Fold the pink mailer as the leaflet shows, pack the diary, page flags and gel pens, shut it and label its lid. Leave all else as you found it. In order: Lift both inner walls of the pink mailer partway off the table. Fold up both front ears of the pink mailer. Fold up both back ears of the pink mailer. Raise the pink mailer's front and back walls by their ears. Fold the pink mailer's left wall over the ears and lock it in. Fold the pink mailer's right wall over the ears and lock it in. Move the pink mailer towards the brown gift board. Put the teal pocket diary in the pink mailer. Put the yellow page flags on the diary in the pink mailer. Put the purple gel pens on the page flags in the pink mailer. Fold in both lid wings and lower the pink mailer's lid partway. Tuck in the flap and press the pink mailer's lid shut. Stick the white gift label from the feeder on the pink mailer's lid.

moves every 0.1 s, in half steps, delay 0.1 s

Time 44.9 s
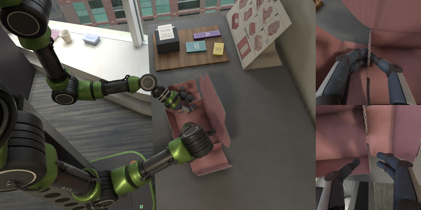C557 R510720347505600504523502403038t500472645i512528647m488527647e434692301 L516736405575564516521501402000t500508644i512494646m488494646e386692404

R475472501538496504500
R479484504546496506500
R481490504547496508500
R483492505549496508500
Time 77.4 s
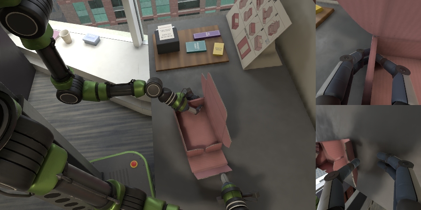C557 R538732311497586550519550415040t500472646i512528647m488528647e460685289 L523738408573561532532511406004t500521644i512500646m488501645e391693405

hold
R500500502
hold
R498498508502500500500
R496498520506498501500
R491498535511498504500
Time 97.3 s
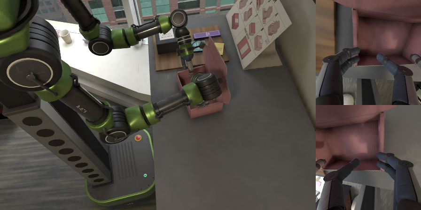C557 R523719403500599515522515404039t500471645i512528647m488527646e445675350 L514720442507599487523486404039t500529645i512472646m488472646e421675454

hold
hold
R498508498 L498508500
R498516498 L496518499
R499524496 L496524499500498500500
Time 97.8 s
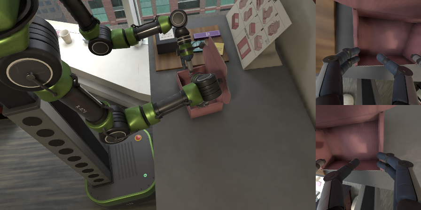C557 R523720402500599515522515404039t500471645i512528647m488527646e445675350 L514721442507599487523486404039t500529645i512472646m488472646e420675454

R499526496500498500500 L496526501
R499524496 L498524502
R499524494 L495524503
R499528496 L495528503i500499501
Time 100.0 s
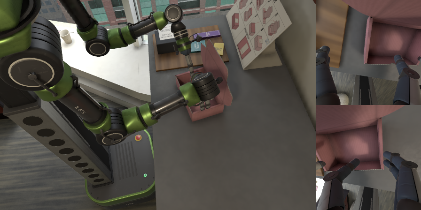C557 R524714398513598514524511404050t500471645i512537649m488539650e439676348 L510713448510599492537489408126t500573646i512418643m488414641e414676454

R507486436498504453500i500491498 L464474572513450499500m500513506
R511488439498502453500i500495499 L473480572511450498500
R514488444500500453500m500498500 L477482573510450500500i500502501
R514486452503494456500 L481484572510450500500
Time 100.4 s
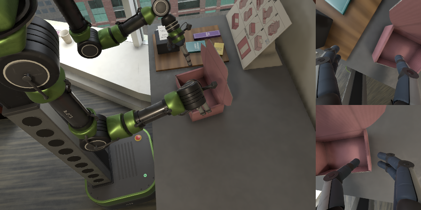C557 R526711388538592514525504403040t500471645i512528647m488529646e427677344 L505709460512599501561494421126t500574646i512427646m488427647e407677453

R516486461509488457500 L485486572510450500500
R518484471513482460500 L493488570508450500500
R523486480516478462500 L500492569508450500500
R523484486516474464500 L510496570506450499500
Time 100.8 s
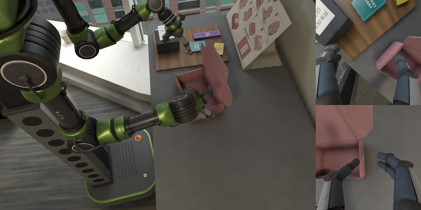C557 R530709382556580523534504406040t500471645i512528647m488528647e420676343 L503707472510599509580497440126t500574646i512427647m488427647e405677452

R525484489518472465500 L518500571506448499500
R525484489518472465500 L528502569506448499500
R527484489518472465500 L539506569506450501500
R527482489518472465500 L553512568504450501500
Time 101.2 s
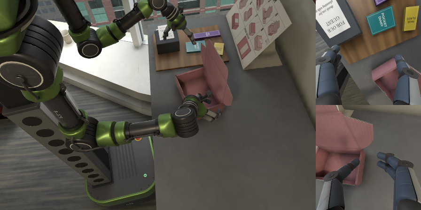C557 R535706381565565540549505413040t500471645i512528647m488528647e421676344 L507707483506599514594499465126t500574646i512428647m488427647e409676454

R527482489518472465500 L570518568504450501500
R525484489518472465500 L585528565504452503500
R524484491517474467500 L596542561505454503500
R520486492514480474500 L586560549503464505500
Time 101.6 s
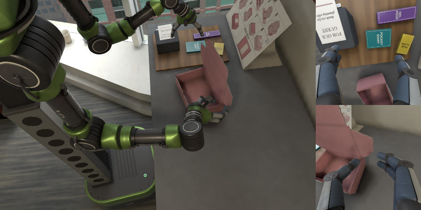C557 R539703380568547556562502422040t500471645i512528647m488528647e426677344 L519711494500599516600501492126t500574646i512428647m488427647e422675459

R511490494508488483500 L561582531504476503500
R503494496504494493500 L531588517
L509578506
L498556500
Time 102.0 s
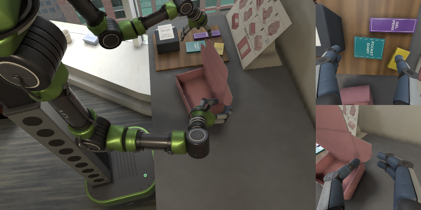C557 R541702380568541561567501425040t500471645i512528647m488528647e429677344 L527724498496598517600503503126t500574646i512428647m488427647e429673461

hold
R500500500 L498514498
hold
hold
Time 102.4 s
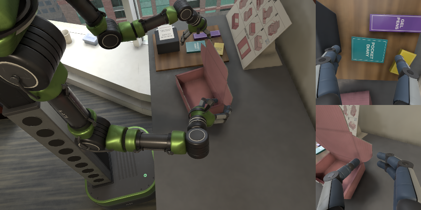C557 R541702380568541561567501425040t500471645i512528647m488528647e429677344 L527728498497598518600503502126t500574646i512428647m488427647e429673461

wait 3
R496500499 L496498501
hold
hold
L496498499
hold
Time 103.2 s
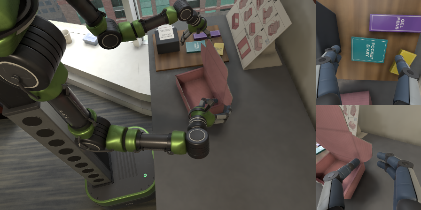C557 R541702380568541561567501425040t500471645i512528647m488528647e429677344 L527728498497598518600503502126t500574646i512428647m488427647e429673461

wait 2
L500512502
L501528504
L503540505
R498498502 L502544502
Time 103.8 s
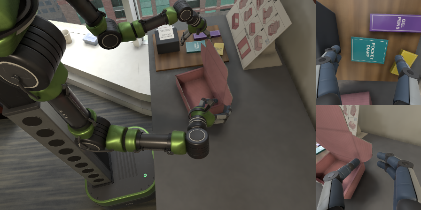C557 R541702380568541561567501425040t500471645i512528647m488528647e429677344 L527730499497598518600503502126t500574646i512428647m488427647e429673461

L500540502
L498536500
L498524500
hold
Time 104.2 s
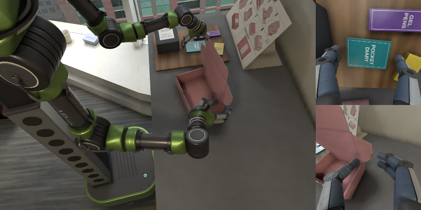C557 R541702380568541561567501425040t500471645i512528647m488528647e429677344 L527737499497598518600503502126t500574646i512428647m488427647e430672461

hold
hold
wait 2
Lt500496500i500504500m500504500
Lm500505500
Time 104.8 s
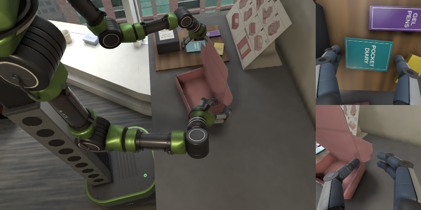C557 R541702380568541561567501425040t500471645i512528647m488528647e429677344 L527738499497598518600502502126t500573646i512429647m488428647e430672461

Lt500496500i500504500
Lt500495500i500504500m500504500
Lt500495500i500504500m500504500
Lt500495500i500504500m500504500
Lt500495500i500503499m500504500
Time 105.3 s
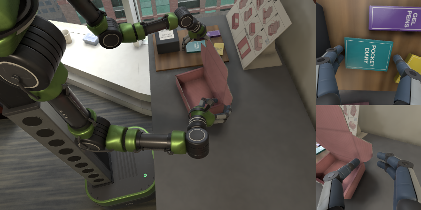C557 R541702380568541561567501425040t500471645i512528647m488528647e429677344 L527738499497598518600502502115t500567645i512436647m488435647e430672461

Lt500495500i500503499m500505500
Lt500494500i500504500
Lt500494500i500505500m500505500
Lt500494500i500505500m500505500
Lt500494500i500505500m500505500
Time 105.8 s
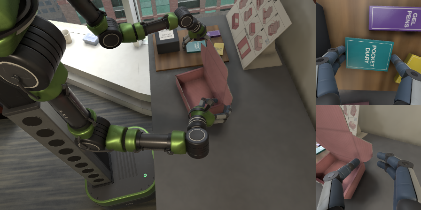C557 R541702380568541561567501425040t500471645i512528647m488528647e429677344 L527738499497598518600503502102t500560645i512441646m488440646e430672461

Lt500499500i500499500m500506500
Lt500499501m500506500
Lt500496501i500502500m500502500
Lt500490501i500507501m500505501
Lt500484501i500511501m500509501
Lt500482501i500512501m500513502
Li500513501
Lt500483501i500514501m500514502
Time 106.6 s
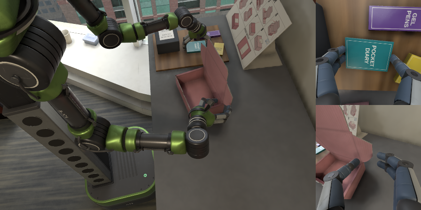C557 R541702380568541561567501425040t500471645i512528647m488528647e429677344 L528738499497598518600502502100t500558645i512441646m488441646e430672461

L498496500
L498486500
L498472500
L500448500
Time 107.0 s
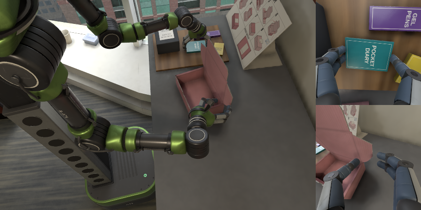C557 R541702380568541561567501425040t500471645i512528647m488528647e429677344 L527736499497598518600503502100t500558645i512441646m488442646e430672461

L498428500
L498404500
L493388496
L475384481501508496500
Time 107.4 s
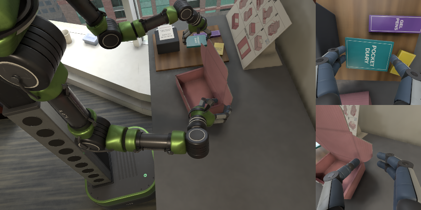C557 R541702380568541561567501425040t500471645i512528647m488528647e429677344 L527723499497598518600502502100t500558645i512441646m488442646e429673461

L455390460504516491500
L432406435505528487500
L420420416507538485500
L418436403507544487500
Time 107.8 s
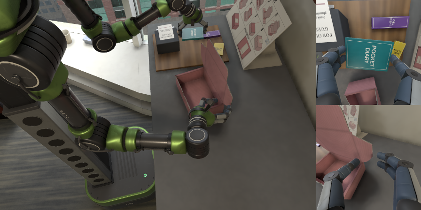C557 R541702380568541561567501425040t500471645i512528647m488528647e429677344 L519707490506598520599496490100t500558645i512441646m488442646e418675457

L427450399508548489500
L442466398508550493500
L456476399507552495500
L468488397504552499500
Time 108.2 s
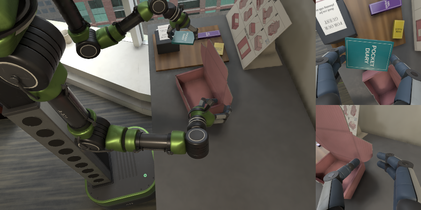C557 R540702380568541561567501425040t500471645i512528647m488528647e429677344 L509701474516596522593493463100t500558645i512441646m488442646e404677452

L477496397504552501500
L487504397502550502500
L495510399502550502500
L505516399501550504500
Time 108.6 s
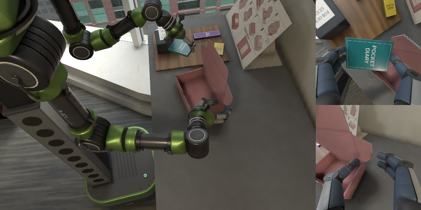C557 R541702380568541561567501425040t500471645i512528647m488528647e429677344 L507701458521596519579494439100t500558645i512441646m488442646e400677452

L513522399501552506500
L524530397501552506500
L530536396500550508500
L537542393500550510500
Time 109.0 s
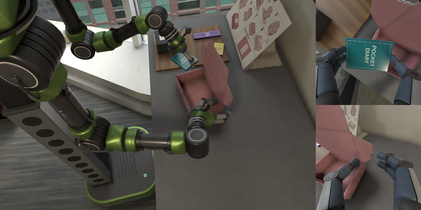C557 R541702380568541561567501425040t500471645i512528647m488528647e429677344 L511705441522597513558498419100t500558645i512441646m488442646e405677452

L541548392501548513500
L546552395501546515500
L547554404499540514500
L535550430498530510500
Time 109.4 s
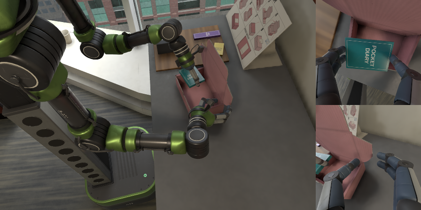C557 R541702380568541561567501425040t500471645i512528647m488528647e429677344 L518714424518598509536502407100t500558645i512441646m488442646e418675449

L521546459499518506500
L506530483
L499516496
hold
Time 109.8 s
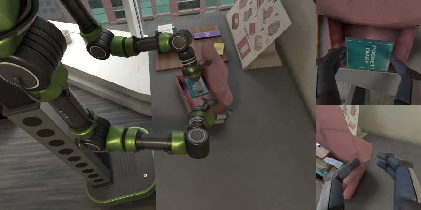C557 R541702380568541561567501425040t500471645i512528647m488528647e429677344 L521720419515599508528503404100t500558645i512441646m488442646e423675448

hold
hold
hold
hold
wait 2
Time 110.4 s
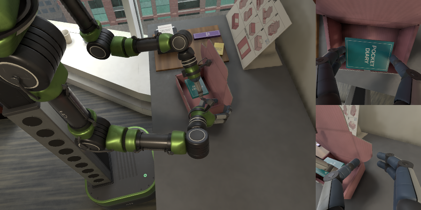C557 R541702380568541561567501425040t500471645i512528647m488528647e429677344 L521720419516598507528503404100t500558645i512441646m488442646e423675448

hold
L498510500
L498524500
L498542500
L498554500
L498564500
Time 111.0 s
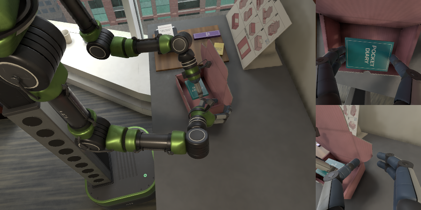C557 R541702380568541561567501425040t500471645i512528647m488528647e429677344 L521724419516598507528503404100t500558645i512441646m488442646e422675448

L498566502
L498562502
L498554502
L498542500
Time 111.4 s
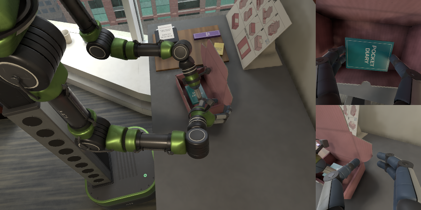C557 R541702380568541561567501425040t500471645i512528647m488528647e429677344 L521736419515599507528503404100t500558645i512441646m488442646e422675448

L498532500
hold
L498508502
hold
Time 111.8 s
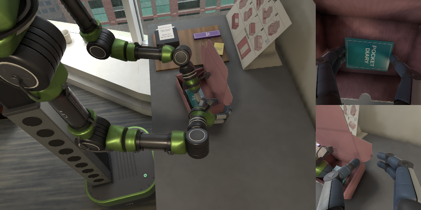C557 R541702380568541561567501425040t500471645i512528647m488528647e429677344 L521740419516598507528503404100t500558645i512441646m488442646e423675448

hold
hold
L498498500t500488501i500511501m500510501
Lt500496501i500504501m500503501
